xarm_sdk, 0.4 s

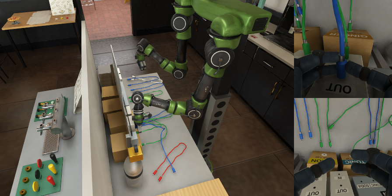R 314 -420 351, 0 18 -98, -20 96 17, 23, tips 0 -21 130, 12 20 130, -12 19 130. L 464 105 248, 5 -14 -99, 7 99 -14, 7, tips 0 11 125, 12 -12 130, -12 -14 131. Base. Camera 591 911 1229, -17 -73 -66, -97 25 -2
right.set_servo_cartesian([314.4, -420.3, 350.5, 170.0, 2.2, -168.5])
right.set_gripper_position(154)
right.move_thumb(0.0, -20.6, 129.7)
right.move_index(11.5, 19.6, 130.2)
right.move_middle(-11.5, 19.0, 130.4)
left.set_servo_cartesian([464.4, 105.4, 248.1, -172.1, 3.5, 176.7])
left.set_gripper_position(46)
left.move_thumb(0.0, 10.6, 124.7)
left.move_index(11.5, -12.4, 130.2)
left.move_middle(-11.5, -14.3, 131.1)
base.move(0.0, 0.0, 0.0)

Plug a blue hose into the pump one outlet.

right.set_servo_cartesian([314.8, -420.3, 350.4, 170.0, 2.1, -168.4])
right.set_gripper_position(153)
right.move_thumb(0.0, -21.4, 129.6)
right.move_index(11.5, 19.7, 130.1)
right.move_middle(-11.5, 18.9, 130.5)
left.set_servo_cartesian([478.6, 105.0, 250.0, -172.1, 3.9, 176.8])
left.set_gripper_position(0)
left.move_thumb(0.0, -2.7, 116.6)
left.move_index(11.5, 1.0, 121.9)
left.move_middle(-11.5, 0.7, 122.5)
base.move(-0.2, 0.0, 0.0)
